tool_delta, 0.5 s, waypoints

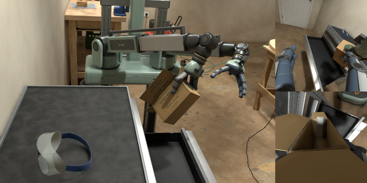R 222 561 1100, -40 89 -24, 72 46 51, 69, tips 0 -45 145, 12 41 147, -12 41 147. L 428 521 1130, -43 38 -82, -87 -40 28, 126, tips 0 75 145, 12 -74 147, -12 -74 147. Camera 1575, 3 46 89, 100 -7 0

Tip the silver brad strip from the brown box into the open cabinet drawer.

R503478459537480471485t500515498i500487499m500487499 L500500500
